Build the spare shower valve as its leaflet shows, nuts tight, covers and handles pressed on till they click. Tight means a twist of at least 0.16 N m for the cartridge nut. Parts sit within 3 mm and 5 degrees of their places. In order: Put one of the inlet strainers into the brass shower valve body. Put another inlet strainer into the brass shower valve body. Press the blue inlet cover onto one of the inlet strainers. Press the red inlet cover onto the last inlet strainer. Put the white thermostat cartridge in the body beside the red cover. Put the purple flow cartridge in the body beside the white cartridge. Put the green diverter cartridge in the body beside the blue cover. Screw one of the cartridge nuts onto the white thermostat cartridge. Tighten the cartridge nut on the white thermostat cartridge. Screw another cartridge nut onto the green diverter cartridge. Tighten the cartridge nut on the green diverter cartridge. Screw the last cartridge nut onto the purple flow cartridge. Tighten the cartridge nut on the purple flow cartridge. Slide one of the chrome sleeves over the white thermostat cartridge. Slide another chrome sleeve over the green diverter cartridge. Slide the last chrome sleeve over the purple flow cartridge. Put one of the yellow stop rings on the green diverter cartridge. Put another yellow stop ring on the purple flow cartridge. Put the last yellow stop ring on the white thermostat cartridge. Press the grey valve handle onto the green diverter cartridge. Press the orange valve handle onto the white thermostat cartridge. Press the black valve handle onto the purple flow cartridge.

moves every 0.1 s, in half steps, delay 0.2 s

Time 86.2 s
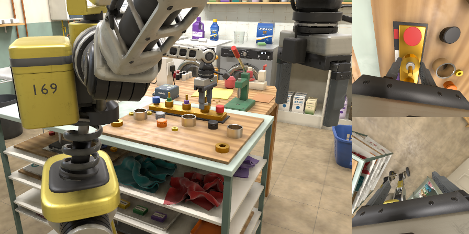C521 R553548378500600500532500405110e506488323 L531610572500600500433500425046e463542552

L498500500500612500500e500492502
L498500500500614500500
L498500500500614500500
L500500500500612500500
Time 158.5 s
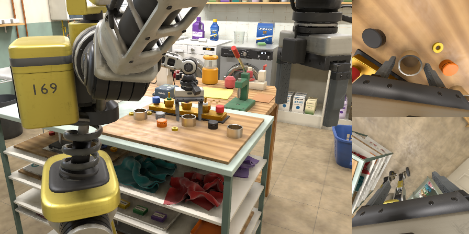C521 R553548378500600500532500405110e506488323 L513616551500600500400500494076e443542556

L500500500500500500460
L500500500500500500490
L500496500500500500490
L500478500500498500490
L504454504500496500500
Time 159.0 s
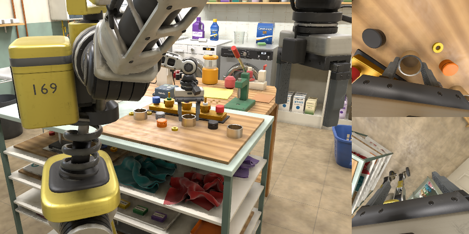C521 R553548378500600500532500405110e506488323 L513616551500600500400500494057e443542556

L510428514500494500500
L518410522500492500500
L530406534500490500500
L540412546500490500500e540480500
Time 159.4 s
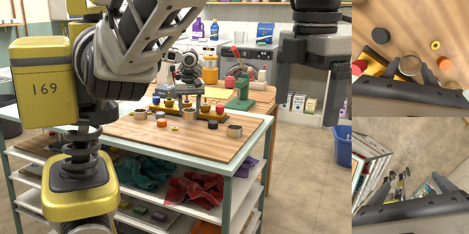C521 R552548378500600500532500405110e506488323 L514610552500600500400500492057e443540556

L550426558500490500500
L556442564500490500500
L550480560500492500500
L540512550502494500500
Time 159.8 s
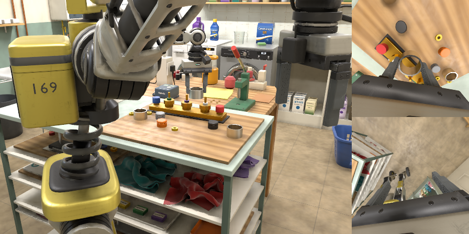C521 R553548378500600500532500405110e506487323 L522588562500600500401500484057e450536556

L526532530502496500500
L512534514502496500500
L502524504
hold
